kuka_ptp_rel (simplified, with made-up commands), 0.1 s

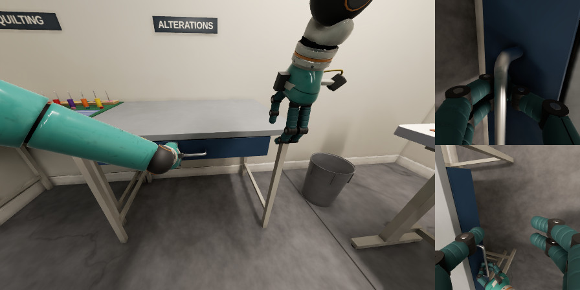R joints 129 63 -125 118 72 -46 -92, 511 -191 857, 35 0 -94, -94 0 -35, 55, tips 0 -37 145, 12 36 146, -12 36 146. L joints 83 26 -102 58 -3 -46 -60, 711 107 675, 88 0 -47, 47 -1 88, 0, tips 0 0 142, 12 -5 146, -12 -4 146. Torso joints 429. Base. Head -6 29. Camera 192 -9 991, 87 -9 -48, -10 -100 0

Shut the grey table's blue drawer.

R: PTP_REL {A1 -0.03, A2 -0.03, A3 0.00, A4 -0.09, A5 0.06, A6 0.04, A7 -0.07}
R: GRIP(56.0)
L: PTP_REL {A1 -0.60, A2 -0.80, A3 0.06, A4 -1.58, A5 -2.15, A6 -0.10, A7 1.49}
L: SET_thumb({thumb_x 0.0, thumb_y -1.3, thumb_z 0.0})
